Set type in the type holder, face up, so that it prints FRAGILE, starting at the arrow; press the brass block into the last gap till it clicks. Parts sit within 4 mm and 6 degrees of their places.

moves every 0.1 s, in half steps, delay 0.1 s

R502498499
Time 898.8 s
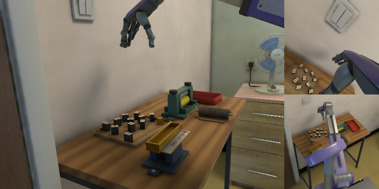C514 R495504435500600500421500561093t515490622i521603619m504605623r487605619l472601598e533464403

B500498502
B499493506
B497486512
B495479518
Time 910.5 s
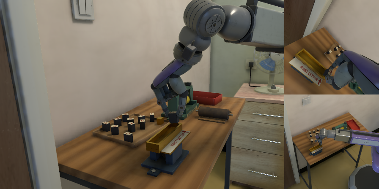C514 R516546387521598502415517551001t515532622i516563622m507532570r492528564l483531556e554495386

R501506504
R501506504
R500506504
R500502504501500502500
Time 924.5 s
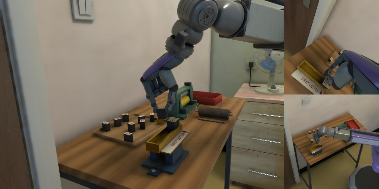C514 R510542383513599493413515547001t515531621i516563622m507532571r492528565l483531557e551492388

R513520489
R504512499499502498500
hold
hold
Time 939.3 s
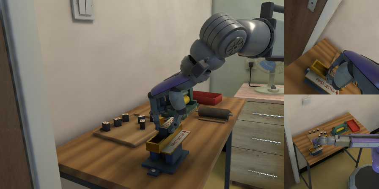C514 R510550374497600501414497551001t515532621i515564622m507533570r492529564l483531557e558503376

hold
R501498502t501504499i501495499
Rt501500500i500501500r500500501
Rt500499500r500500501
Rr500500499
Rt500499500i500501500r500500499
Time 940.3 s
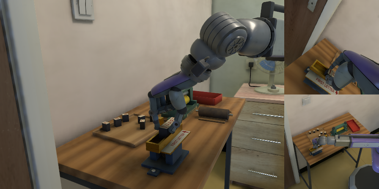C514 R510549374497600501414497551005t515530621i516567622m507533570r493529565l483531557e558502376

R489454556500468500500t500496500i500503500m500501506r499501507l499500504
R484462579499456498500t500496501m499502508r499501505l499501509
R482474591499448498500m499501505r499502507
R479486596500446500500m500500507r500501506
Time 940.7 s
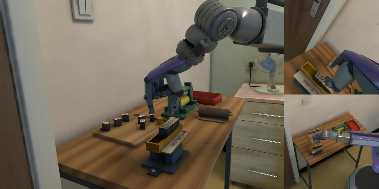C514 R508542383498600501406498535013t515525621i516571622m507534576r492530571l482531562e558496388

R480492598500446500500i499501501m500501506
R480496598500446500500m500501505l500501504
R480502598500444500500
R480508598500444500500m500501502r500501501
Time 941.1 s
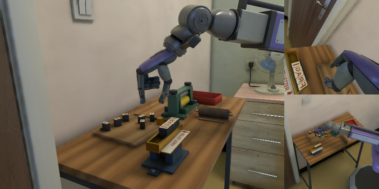C514 R503540402499600500400499499015t515523622i515572623m507535584r492531577l482532568e556495412

R480512598499444498500m500501502
R481518595499446498500m500501502
R482526591502446499500
R483542584502452499500
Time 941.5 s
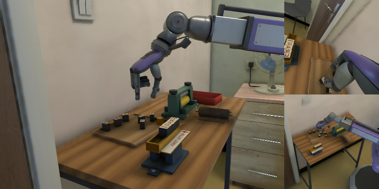C514 R499542420500600499407499462016t515523622i515572623m507536586r492532578l482533570e548496435

R484554570502458499500
R491562549500472500500
R495558526500484500500
R500544511
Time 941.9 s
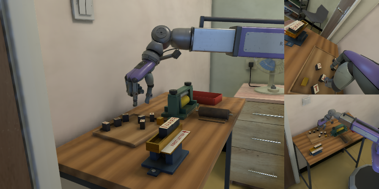C514 R496552434500600500422500438016t515523622i515572623m507536587r492532578l482533570e540504452

R501528502
R502512499
hold
hold
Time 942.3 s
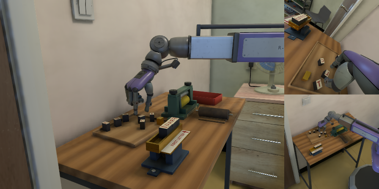C514 R496559435500600500423500436016t515523622i515572623m507536587r492532578l482533570e539510453

hold
hold
hold
R502498499
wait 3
R499516498t500504500i501492500
R499532498t500508500i501491499
R499530498t500510500i501492499
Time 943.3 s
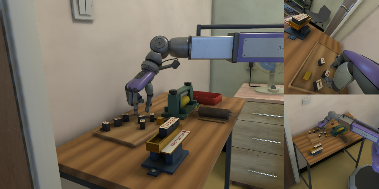C514 R496560435500600500423500436014t515524622i515570623m507536587r492532578l482533570e539511453

R500514500501500502500t500505500
Rt500500499i499503500
Rt500504498i500498500m500500499r500499498
Rt501508497i501493499m500499496r500499496l501499497
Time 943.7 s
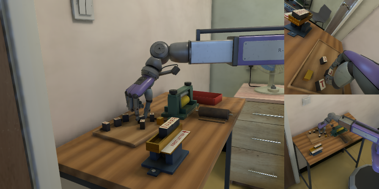C514 R496564435500600500423500436005t515530622i516565622m507536587r492532578l482533570e539514452

R500496500t501511496i501490498m500498496l502499496
R500484500t501510497m500498496r500499496
R502464499500502500500t501511497i502489498m500498496r500499496l502499496
R503434492500506500500m500498496r500499496l501499496
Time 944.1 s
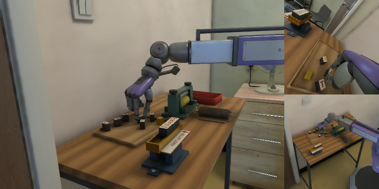C514 R495563435500600500423500436002t515532621i515564622m507534583r492531575l483532566e539513452

R504408481501512497500m500499496r500499496l501499496
R507400457503524497500m500499496r500499496l501499496
R510410432502536495500t501512496m500499496r500499496
R515430411502548495500m500499496r500499496l500500498
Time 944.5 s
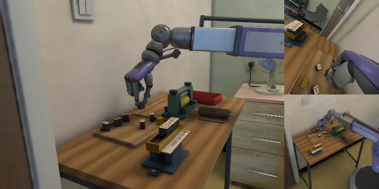C514 R496548431501600501418501442001t515532622i516563622m507532578r492529570l484530561e541500448

R516448404502554495500m500499496r500499496l500501498
R518464397502556495500
R517474395502558493500t502512496m500500497r500500496l500501499
R516482393501558491500
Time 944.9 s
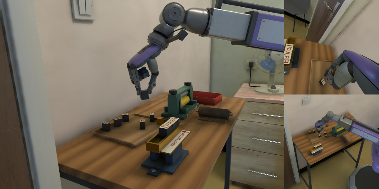C514 R499537413505600502404506473000t515532622i516563622m507531573r492528567l483530558e547490425

R517490395499560492500
R517498395499560492500m500501498r500501498
R517506395497560493500
R517514399497556493500
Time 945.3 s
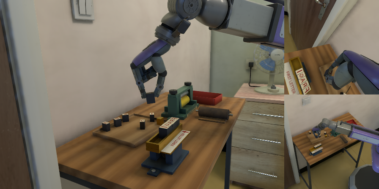C514 R503535392511599499401511513001t515532622i516563622m507532571r492528564l483531557e549487400

R515524411497550493500
R513536433498538494500
R508544454497526497500
R505540479497514499500
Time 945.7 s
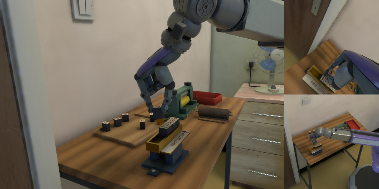C514 R506539374514599493412516545001t515532622i516563622m507532570r493529564l483531557e547490379

R502528495
R501514502
hold
R501498502
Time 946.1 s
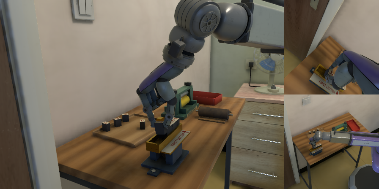C514 R506546371514599491415517550001t515532622i516563622m507532570r492529564l483531557e547495376

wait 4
R501498504
hold
hold
hold
R499500503502504499500
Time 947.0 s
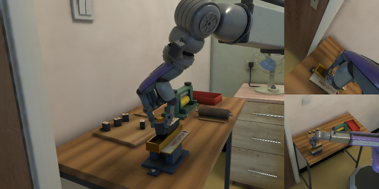C514 R507546371514599491415517550001t515532622i516563622m507532570r492529564l483531557e547495376

R499502503506506500500
R501504502504506500500t503512496i501491498
R503506501
R501504504
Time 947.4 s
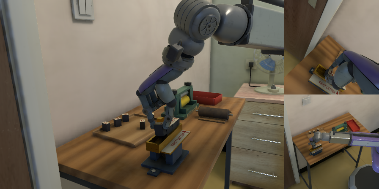C514 R506547371514599493417515553001t516532622i516563622m507532570r492529564l483531557e546496375

R500504504503500501500
R501504504505500507500
R504506500507500512500
R506508500508500516500
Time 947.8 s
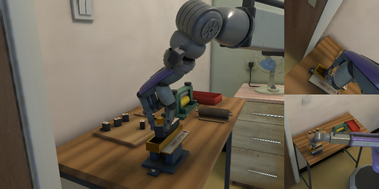C514 R506548371511599495416512554001t517532622i516563622m507532570r492529564l483531557e547497374

R506508500510500515500
R507508502508500514500
R505506502506500510500
R503504503
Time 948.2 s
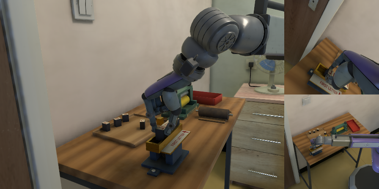C514 R507550371501600501416501554001t517532622i516563622m507532570r492529564l483531557e553501372

hold
hold
R501498502
hold
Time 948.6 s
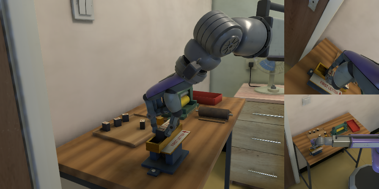C514 R507550371500600502416499554001t517532622i516563622m507532570r492529564l483531557e554503371

R501498502501500502500t500506498i500496499
Rt499500500i500499500r500499500
R501496502t500499500i500501500r500499500
Rr500500499
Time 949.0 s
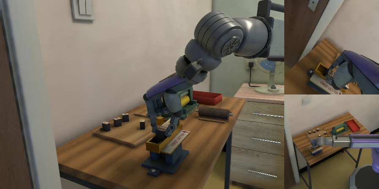C514 R507550371500600502416498554003t516530622i516564622m507532570r493529564l483531557e554503371

Rt501500500i500501500r500501500
Rt501499500i500501500
R501492504t500495500i499506501m500500501
R500478504t499492500i499508501m500500503r499501504l499501504
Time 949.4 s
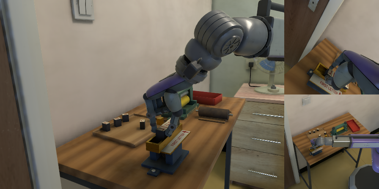C514 R507550371500600502416498554005t517529622i516565623m507532570r493529565l483531557e554503371

R488464520t499495500m500502511r499501506l499500506
R469454542501502497500t499498500i500503500m500501507l500500509
R451456566503506497500m500503510l500500506
R438468582503506497500m499502508r500501503l500501504
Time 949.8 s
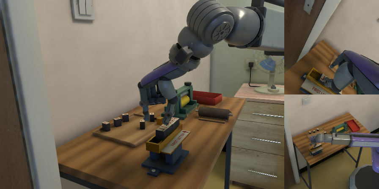C514 R504543376501600503416499555015t516523622i515572623m507534578r492530571l482531564e552498374

R431480593503506497500m499502507r500501503
R428490597503506497500m500501503r499501503l500501502
R426500597506506498500r499501503l500501502
R428506597506506498500m500501501l500501502
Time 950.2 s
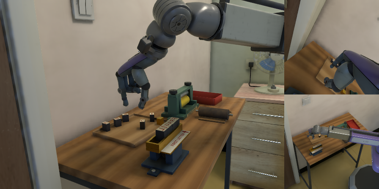C514 R490540394504600505419500558016t515523622i515572623m506536586r491531575l481532567e538493386

R430514596506508498500r500500502
R431520593505508496500
R435534587l501500501
R442550578504504499500l501500502
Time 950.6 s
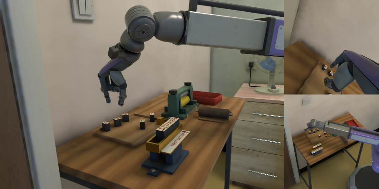C514 R475543412507599508422500562017t515523622i515572623m506537587r491532577l481533569e522495399

R459562559502504499500
R475564535
R491552514l500500501
R500536504
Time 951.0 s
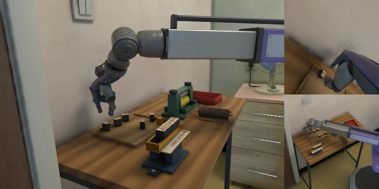C514 R468555422508599509423501563017t515523622i515572623m506537587r491532578l482533570e512505408

R503520501
hold
hold
hold
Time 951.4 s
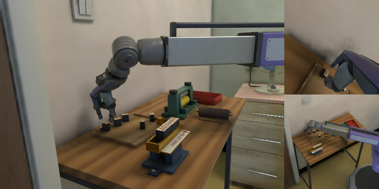C514 R468559423508599509423500563017t515523622i515572623m506537587r491532578l482532570e512510408

R500498500502500499500
hold
R500506500t500504500i500496500
R502522499t500507500i500492500
R502530499500502500500t500510500
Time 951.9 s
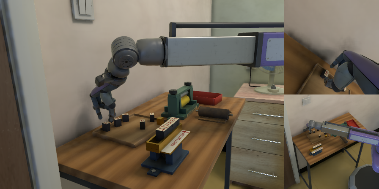C514 R467560422508599510423500563015t515524622i515572623m506537587r491532578l482532570e512510408

R502520499t499504500i500494499
R501506502t499504500i500495499
Rt500502499i500497500
Rt501507497i501493499m500499497r500499497l501499498
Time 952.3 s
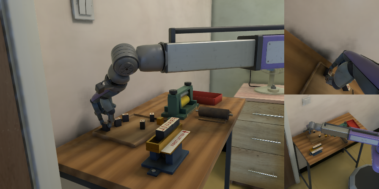C514 R467564422508599510423500564005t515530622i515564622m506537587r491532578l482532570e512514407

Rt502512496i502489498m500498496r500499496l501499496
R501492502m500498496r500499496l502499496
R502478499t502513496i502488497m500498496r500499496l502500496
R505454496500492500500m500498496r500499496l502500496
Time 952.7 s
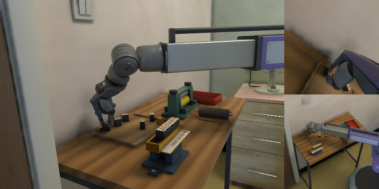C514 R467564422508599510423500564003t515531622i516563622m506535583r491531575l482531566e512513407

R509428490500482500500m501499496r500499496l501499496
R516418481500464500500m501499496r500499496l501499496
R524426469497444499500m500499496r500499496l500499496
R532442460497428497500m500499496r500499496
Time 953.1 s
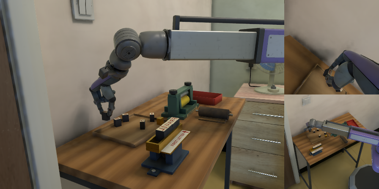C514 R469552420507599511416500555002t515531622i516563622m507533578r492529571l484530561e515504408

R534456455498422494500m500499496r500499496l500500498
R535466452499418496500m500499496r500500496
R535474452499416496500
R535480452499416496500m500500497r500500497l500501499
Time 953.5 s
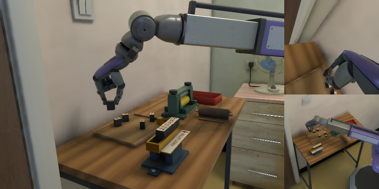C514 R475543412504599513400503507001t515531622i516563622m507532574r492528567l483530558e525495411

R535482452498416494500
R535486452500416496500
R537488451501414497500m500500499r500501497
R537490451502414499500
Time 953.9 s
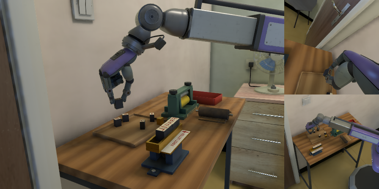C514 R481539402499599514412506453001t515531622i516563622m507532571r492528565l483531556e529492415

R538492453501414502500
R538494453503414507500
R537494451504414511500
R537496451506416510500
